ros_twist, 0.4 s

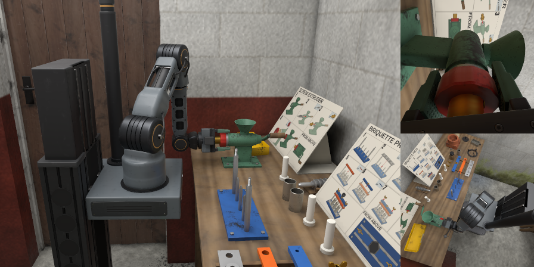R 358 273 906, 100 4 1, -2 28 96, 59. Base. Camera 214 -995 1366, 3 95 -32, 100 -3 1

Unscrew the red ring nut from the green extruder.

twist: {linear: {x: -0.001, y: 0.001, z: -0.001}, angular: {x: -2.23, y: -0.10, z: -0.02}}
gripper: {position: 0.049}
cmd_vel: {linear: {x: 0.000, y: 0.000}, angular: {z: 0.000}}
